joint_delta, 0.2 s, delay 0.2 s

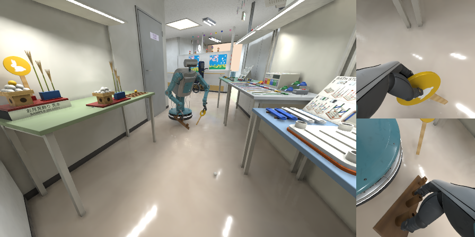R joints -8 15 -11 96 10 -56 -25, 221 -259 264, -46 -32 -83, 65 52 -55, 78, tips 14 3 125, 22 97 127, 4 95 126. L joints 55 40 -94 85 33 -45 149, 401 195 271, -8 -63 -77, -17 -75 63, 4, tips 15 -38 125, 21 -56 125, 4 -57 125. Torso joints 17. Base. Camera 1681 -1709 1036, -66 65 -37, 70 71 -1

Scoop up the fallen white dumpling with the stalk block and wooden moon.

R455489544545474469559485t500514500i499495501m501491499 L490478528441616498502496t503480493i499513495m501506498
